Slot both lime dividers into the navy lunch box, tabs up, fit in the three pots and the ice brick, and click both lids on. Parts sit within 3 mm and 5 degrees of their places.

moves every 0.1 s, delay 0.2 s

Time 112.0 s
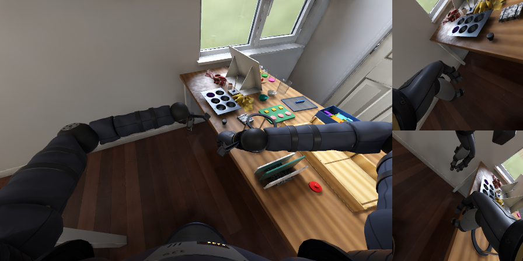C549 R525632332500600501458499591006t515532625i516562626m506544575r490540566l479539559e612560289 L487632367500600500486500401017t515469624i524438625m506437625r490460566l478461559e410581306 E500549

B564502523
B567502523
R499500501 B569503524
B570503523
B570502521
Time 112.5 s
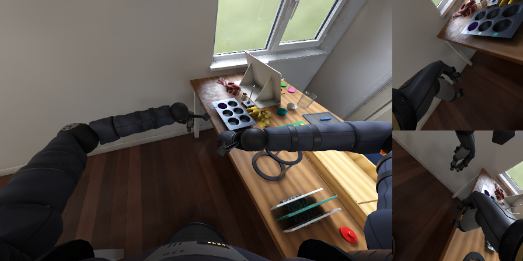C549 R525632332500600501458499591006t515532625i516562626m506544575r490540566l479539559e612560287 L487632367500600500486500401017t515469624i524438625m506437625r490460566l478461559e410581305 E500549

B569502520
B567502521
B564502520
B560502518
L500499499 B555502517
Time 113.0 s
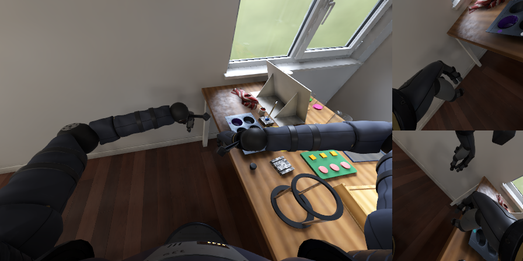C549 R525632332500600500458499591006t515532625i516562626m506544575r490540566l479539559e612560287 L487633367500600500486500401017t515469624i524438625m506437625r490460566l478461559e410581305 E500549

B549502514
B542501511
R501499498 B536501509
B528501508
B520501506
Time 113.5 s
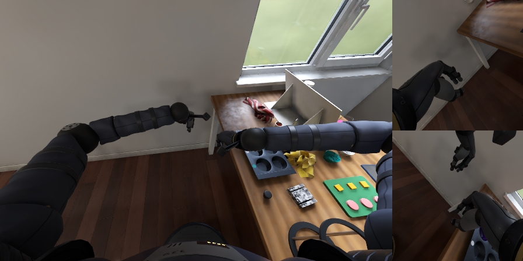C549 R525632332500600500458500591006t515532625i516562626m506544575r490540566l479539559e612560289 L487633367500600500486500401017t515469624i524438625m506437625r490460566l478461559e410581306 E500549

B512501503
hold
hold
hold
hold
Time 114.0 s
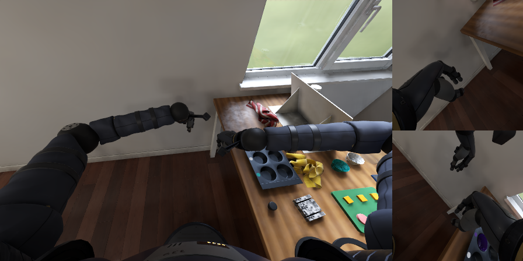C549 R525632332500600500458500591006t515532625i516562626m506544575r490540566l479539559e611560291 L487633367500600500486500401017t515469624i524438625m506437625r490460566l478461559e410581308 E500549

hold
hold
hold
hold
R504490501500501500500 B500500500
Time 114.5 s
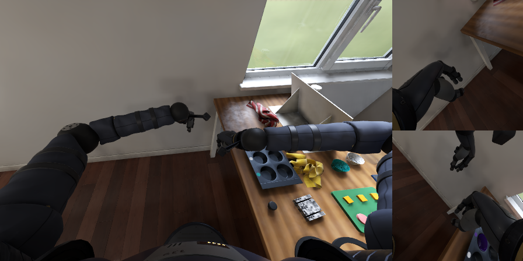C549 R525632332500600501458499591006t515532625i516562626m506544575r490540566l479539559e612560291 L487633367500600500486500401017t515469624i524438625m506437625r490460566l478461559e410581308 E500549

R510481505500503500500
R523477511500507500500
R536480516500512500500
R545485520500516500500
R549491521500518500500e515493478
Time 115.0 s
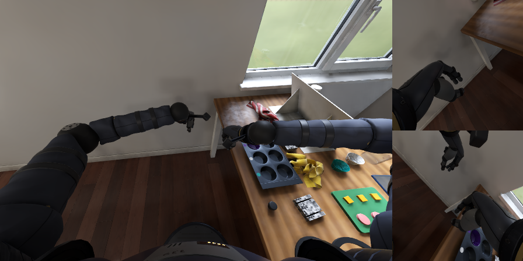C549 R532625336500600501465499594006t515532625i516562626m506544575r490540566l479539559e615557288 L487632367500600500486500401017t515469624i524438625m506437625r490460566l478461559e410581308 E500549

R549495522500520500500
R549497523500521500500
R548499523500523500500
R549500522500524499500
R549500522500525499500e502498496
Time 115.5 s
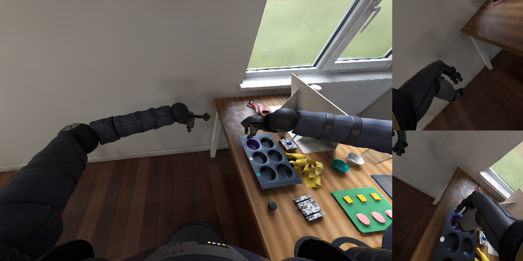C549 R558621347499600501500499600006t515532625i516562626m506544575r490540566l479539559e623555277 L487633367500600500486500401017t515469624i524438625m506437625r490460566l478461559e410581308 E500549

R549500522500526500500e499497501
R548499523500526500500
R549499523500526499500
R549500522500525499500
R549500522500525499500
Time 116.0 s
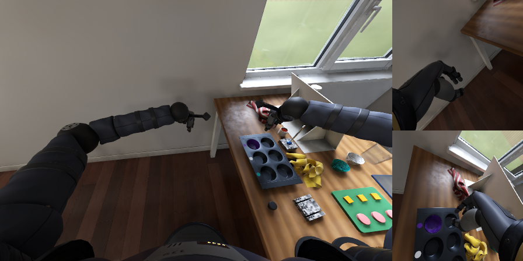C549 R584621360499600500546500589006t515532625i516562626m506544575r490540566l479539559e624554275 L487632367500600500486500401017t515469624i524438625m506437625r490460566l478461559e410581308 E500549

R549500522500524500500e492500513
R548501522500523500500e490498515
R548504522500522499500
R548507522500521499500
R547514521500519499500
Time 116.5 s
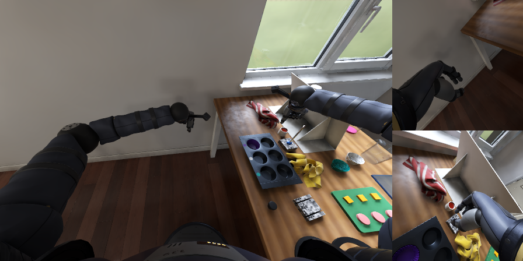C549 R611621371499600500580501560006t515532625i516562626m506544575r490540566l479539559e620554281 L487632367500600500486500401017t515469624i524438625m506437625r490460566l478461559e410580308 E500549

R543521520501516499500
R534530516501513499500
R523535511501509500500
R511531506500504500500
R503523502500501499500
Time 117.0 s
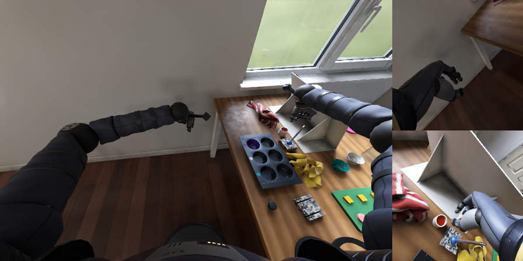C549 R633632381500600500594500533006t515532625i516562626m506544575r490540566l479539559e610561293 L487632367500600500486500401017t515469624i524438625m506437625r490460566l478461559e409580308 E500549

R500512500
hold
hold
hold
R500508502e494502504
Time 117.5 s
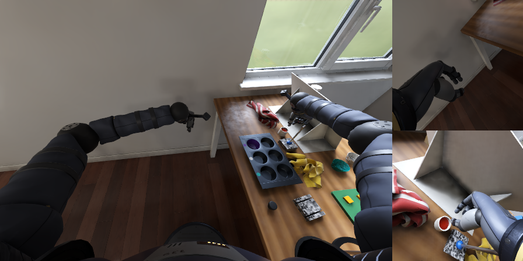C549 R635640382500600500595500531006t515532625i516562626m506544575r490540566l479539559e605568297 L487632367500600500486500401017t515469624i524438625m506437625r490460566l478461559e410580308 E500549

R500517503
R499522503
R500521502
R500517501
R500512500
